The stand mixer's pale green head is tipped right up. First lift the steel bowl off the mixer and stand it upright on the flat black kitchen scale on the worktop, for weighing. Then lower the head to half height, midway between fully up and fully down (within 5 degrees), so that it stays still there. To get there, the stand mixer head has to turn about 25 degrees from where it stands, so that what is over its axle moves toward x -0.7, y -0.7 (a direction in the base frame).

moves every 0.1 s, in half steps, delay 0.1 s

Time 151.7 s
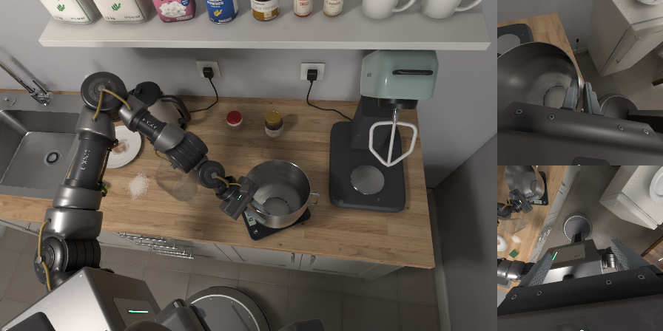C563 R482595239500600500560500420110e490571174 L486716315563569464441512421013e395641372

L501496498503500497500
hold
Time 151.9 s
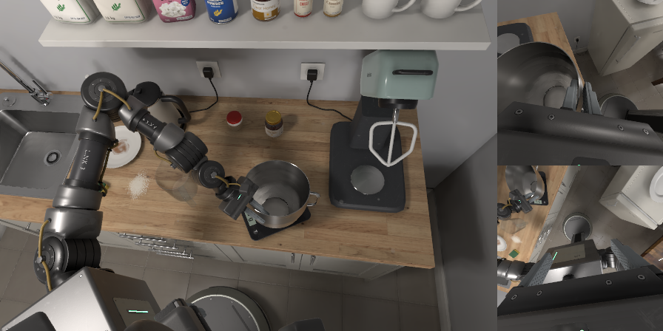C563 R483595239500600500560500420110e490571174 L486716315562569464440512421013e395641372

L498498499505500495500
L499506502512500495500
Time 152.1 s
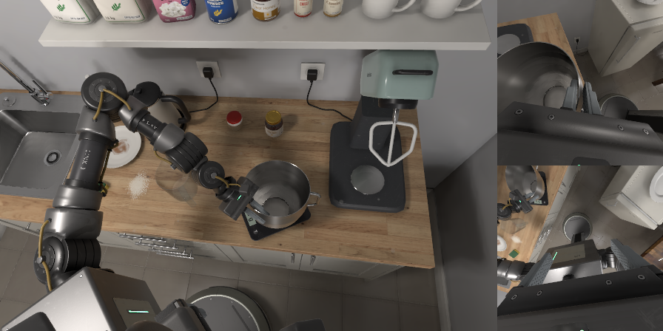C563 R483595239500600500560500420110e490571174 L486716315563569464441513421013e395641372

L499514502517500492500
L501524502521500489500
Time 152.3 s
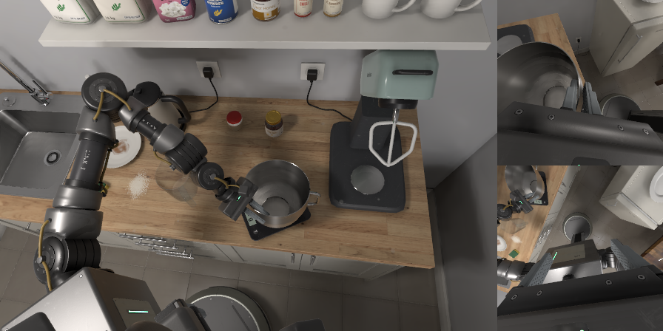C563 R482595239500600500560500420110e490571174 L486718315564569467441517421013e396642372

L503530505526500488500
L501528502521502491500
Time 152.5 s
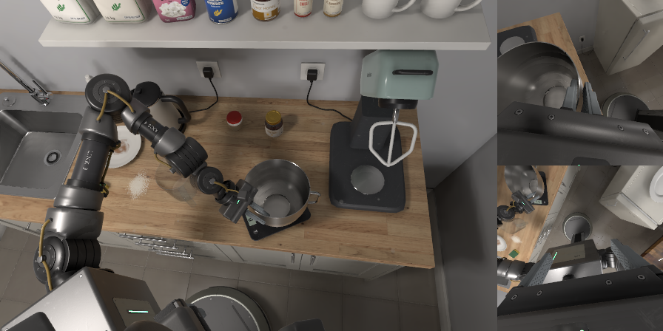C563 R483595239500600500560500420110e490571174 L486721315567569473442526423013e398645372

L500524500512502495500
L498520499
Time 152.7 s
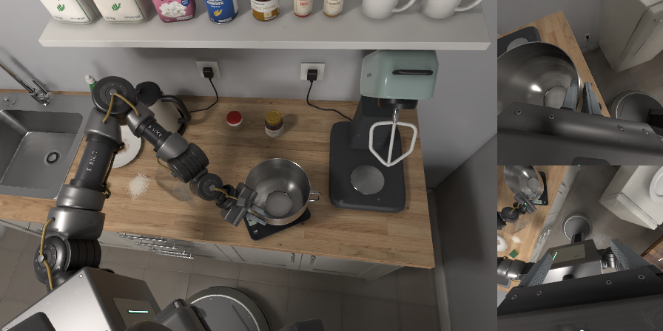C563 R483595239500600500560500420110e490571174 L486724316568569476442531425013e399647372

L500516500502498499524
L500508500
